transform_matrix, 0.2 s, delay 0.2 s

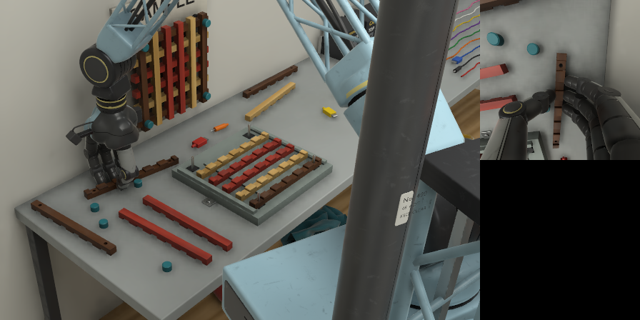R 739 200 864, 4 1 -100, 98 19 4, 11, tips 0 -20 175, 30 16 177, 0 15 178, -30 15 178. Camera -377 513 1676, 73 -40 -56, -47 -88 2
matrix: -0.191 0.981 0.043 0.739 0.982 0.191 0.007 0.200 -0.001 0.043 -0.999 0.864; gripper: 0.011; thumb: 0.000 -0.020 0.175; index: 0.030 0.016 0.177; middle: 0.000 0.015 0.178; ring: -0.030 0.015 0.178

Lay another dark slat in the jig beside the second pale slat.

matrix: -0.191 0.980 0.047 0.740 0.982 0.191 0.008 0.199 -0.001 0.048 -0.999 0.876; gripper: 0.000; thumb: 0.000 -0.010 0.172; index: 0.030 0.012 0.177; middle: 0.000 0.009 0.176; ring: -0.030 0.011 0.176
